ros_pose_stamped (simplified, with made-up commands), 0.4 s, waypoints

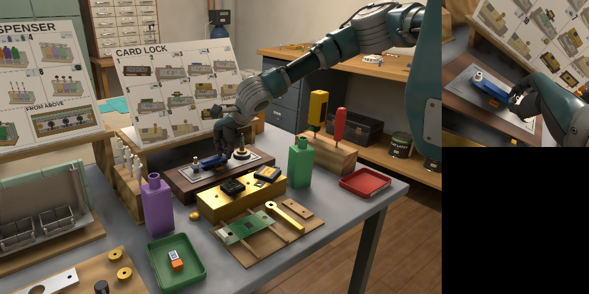R 608 66 881, -1 0 -100, 100 8 -1, 14, tips 15 33 125, 24 59 126, 6 64 125, -10 40 66, -21 39 60. Camera -84 472 1288, 78 -44 -44, -50 -87 -1
pose: {position: {x: 0.6083, y: 0.0659, z: 0.8806}, orientation: {x: -0.679, y: -0.734, z: 0.001, w: 0.005}}
gripper: {position: 0.0136}
thumb: {thumb_x: 0.0151, thumb_y: 0.0329, thumb_z: 0.1245}
index: {index_x: 0.0241, index_y: 0.0593, index_z: 0.1259}
middle: {middle_x: 0.0062, middle_y: 0.0638, middle_z: 0.1252}
ring: {ring_x: -0.0102, ring_y: 0.0400, ring_z: 0.0662}
little: {little_x: -0.0210, little_y: 0.0387, little_z: 0.0599}

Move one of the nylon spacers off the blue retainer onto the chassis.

pose: {position: {x: 0.6088, y: 0.0657, z: 0.9048}, orientation: {x: -0.680, y: -0.734, z: 0.002, w: 0.005}}
gripper: {position: 0.0000}
thumb: {thumb_x: 0.0161, thumb_y: 0.0408, thumb_z: 0.1223}
index: {index_x: 0.0224, index_y: 0.0550, index_z: 0.1239}
middle: {middle_x: 0.0062, middle_y: 0.0583, middle_z: 0.1232}
ring: {ring_x: -0.0102, ring_y: 0.0400, ring_z: 0.0616}
little: {little_x: -0.0201, little_y: 0.0393, little_z: 0.0556}
